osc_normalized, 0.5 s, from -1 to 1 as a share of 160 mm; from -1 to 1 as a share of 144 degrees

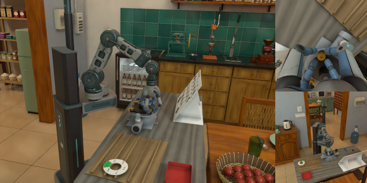R 207 -393 120, 0 0 -100, -48 88 0, 40, tips 0 -29 157, 28 0 157, 0 29 157, -29 0 157. Base. Camera -637 -1403 705, 56 76 -34, 81 -58 3

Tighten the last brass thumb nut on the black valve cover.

[-0.001, 0.002, 0.003, 0.000, 0.000, 0.000, 0.78, 0.000, 0.070, 0.004, -0.063, 0.000, 0.000, 0.000, -0.080, 0.000, 0.071, 0.000, 0.000, 0.000, 0.000, 0.000]
